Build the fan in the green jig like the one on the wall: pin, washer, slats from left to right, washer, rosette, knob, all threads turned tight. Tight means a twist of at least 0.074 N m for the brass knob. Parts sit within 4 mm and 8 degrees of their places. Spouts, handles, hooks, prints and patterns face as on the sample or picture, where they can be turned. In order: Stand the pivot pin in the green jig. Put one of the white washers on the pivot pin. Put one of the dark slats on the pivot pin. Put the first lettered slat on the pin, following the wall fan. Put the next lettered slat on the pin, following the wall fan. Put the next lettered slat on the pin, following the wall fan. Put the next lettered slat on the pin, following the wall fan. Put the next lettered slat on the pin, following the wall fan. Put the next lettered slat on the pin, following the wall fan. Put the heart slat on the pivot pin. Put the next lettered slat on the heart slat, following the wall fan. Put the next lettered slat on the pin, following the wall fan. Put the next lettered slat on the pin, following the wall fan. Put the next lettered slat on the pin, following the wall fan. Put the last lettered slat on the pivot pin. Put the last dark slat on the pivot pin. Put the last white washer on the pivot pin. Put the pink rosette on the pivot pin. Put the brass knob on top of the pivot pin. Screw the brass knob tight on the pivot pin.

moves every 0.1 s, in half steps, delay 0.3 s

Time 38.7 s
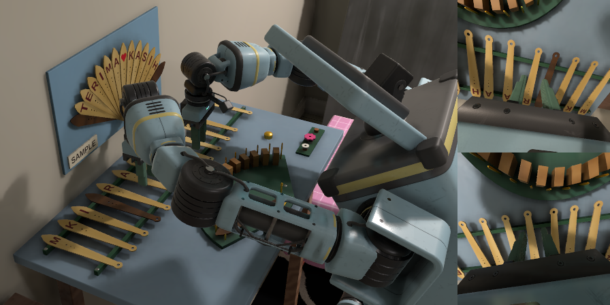C535 R486715563500600499464500407029e558667592 L459708516500600500457500410030e493662446

hold
hold
hold
hold
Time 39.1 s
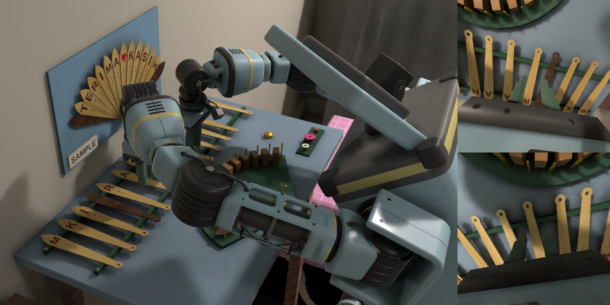C535 R483721567500600500457500410029e556670591 L459708516500600500457500410030e493662446

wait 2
R500504500
R500508500
R500516500
R500522500
R500520500
R500512500
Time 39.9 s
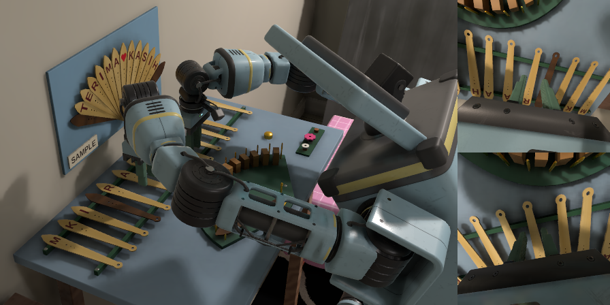C535 R483722567500600500458500409029e557671591 L459708516500600500457500410030e493662446

R500506500
hold
R500500500500502500485
hold
